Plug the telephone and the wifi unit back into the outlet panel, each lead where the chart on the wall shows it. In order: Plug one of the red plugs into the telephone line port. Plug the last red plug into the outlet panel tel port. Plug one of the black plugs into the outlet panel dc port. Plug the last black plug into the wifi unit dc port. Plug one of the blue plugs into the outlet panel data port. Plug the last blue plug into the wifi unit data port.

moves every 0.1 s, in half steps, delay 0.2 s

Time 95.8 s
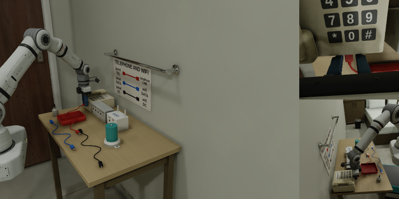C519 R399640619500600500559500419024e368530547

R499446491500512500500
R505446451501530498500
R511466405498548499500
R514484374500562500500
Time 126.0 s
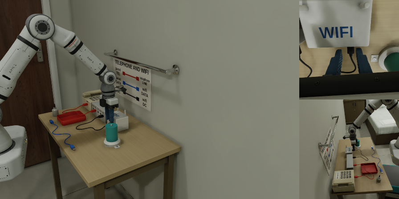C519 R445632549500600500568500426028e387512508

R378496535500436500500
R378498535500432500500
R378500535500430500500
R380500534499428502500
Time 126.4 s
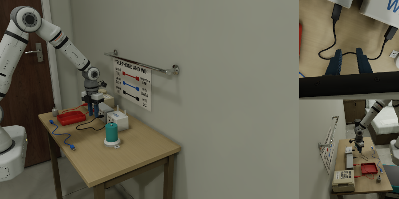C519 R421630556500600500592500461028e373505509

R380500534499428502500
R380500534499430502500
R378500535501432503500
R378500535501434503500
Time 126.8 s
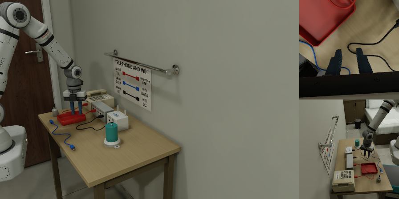C519 R397630562500600499600500510028e362502510

R380500536501440503500
R380504534500446500500
R398510531500460500500
R424520522499478502500
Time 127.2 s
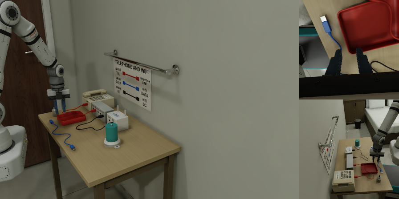C519 R372631569500600500587500550028e351501512

R456520513501492503500
R481512507
R495504503
hold
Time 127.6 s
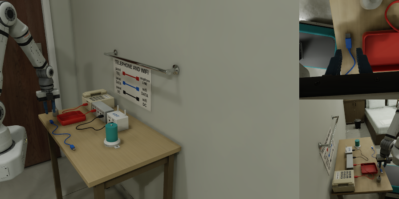C519 R361634572500600500581500559028e348502516

hold
R500524500500500500497
R503550499
R503568499499498502500
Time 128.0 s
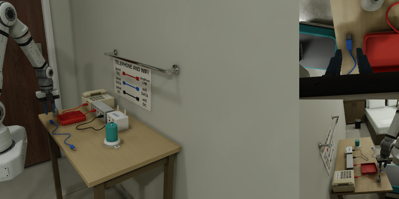C519 R361635572500600500581500559027e348502517

R500564500
R500548500
R500530500
hold
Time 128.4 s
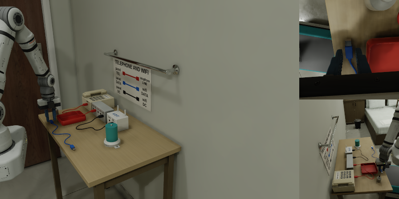C519 R361648572499600500580501560025e351508527

hold
R500504500
hold
hold
R500504500500500500475
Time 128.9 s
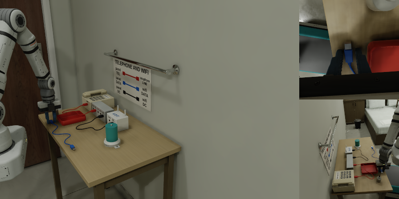C519 R361649572500600500580500560025e351509528

hold
hold
hold
hold
hold
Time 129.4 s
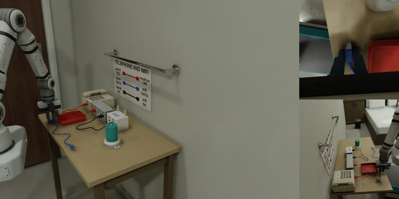C519 R361649572500600500580500560015e351509528

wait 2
R501474498500506500500
R507446498500518500500
R534424500500540500500
R565428501498558499500
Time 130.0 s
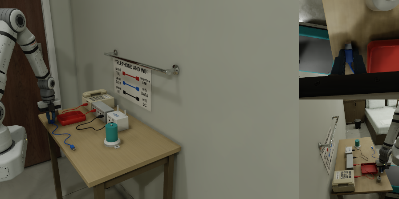C519 R362646572500600500582500557014e350506524

R587448502497570501500
R594472500498574499500
R596490501500576500500
R594496502501574498500
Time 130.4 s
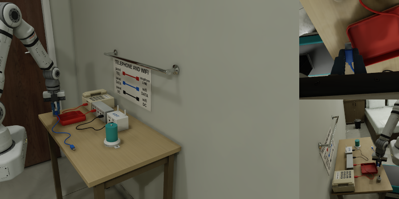C519 R375633572499600500598501520014e355503516

R592498500501574498500
R594500500499574497500
R598502501498574499500
R600506502498574499500
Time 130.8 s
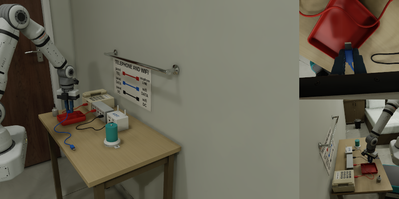C519 R394633572499600500595501468014e364506517

R598522501501570498500
R591536503501562498500
R571536514501540498500
R550524522
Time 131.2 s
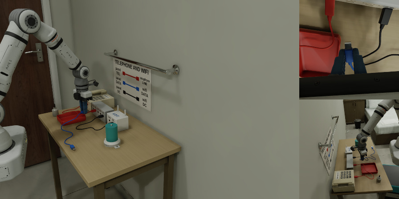C519 R414636573499600500568500427014e375512521

R524510518
R508504507
hold
R498500499500500500500
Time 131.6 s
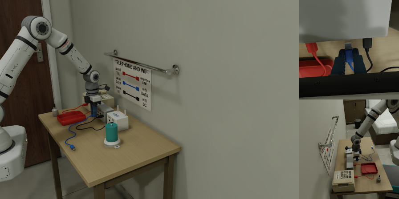C519 R422640576500600500558500419014e379516524

hold
R502498501
R506498502
R509500505
R509500505
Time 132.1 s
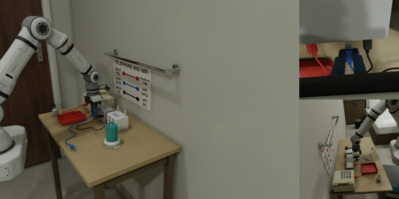C519 R423640576500600500559500419014e380516524

R508500507
R509500505
R509500505
R509500505
